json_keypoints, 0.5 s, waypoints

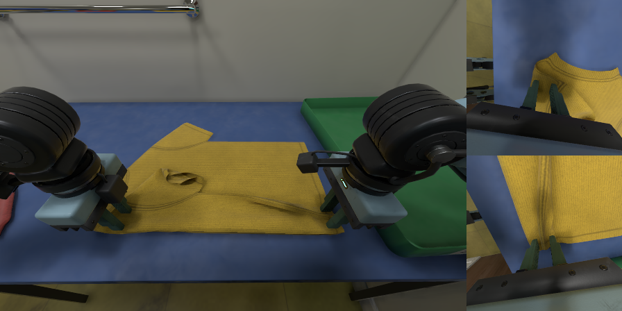R 403 -190 19, 1 0 -100, 100 1 1, 22. L 401 221 17, 0 0 -100, 100 0 0, 23. Base. Head 0 45. Camera 255 0 331, 71 0 -71, 0 -100 0
{"right": {"points": [402.0, -190.6, 139.1, 381.8, -190.6, 19.0, 424.0, -190.3, 19.3]}, "left": {"points": [400.7, 220.4, 136.7, 422.3, 220.7, 16.7, 379.3, 220.6, 16.6]}, "base": [0.0, 0.0, 0.000], "head": [-0.001, 0.785]}

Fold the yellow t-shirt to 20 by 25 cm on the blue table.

{"right": {"points": [398.7, -190.4, 139.4, 377.6, -190.6, 19.4, 419.8, -190.5, 19.4]}, "left": {"points": [397.2, 220.0, 135.7, 418.3, 220.9, 15.6, 375.4, 220.5, 15.7]}, "base": [0.0, 0.1, 0.000], "head": [-0.003, 0.784]}
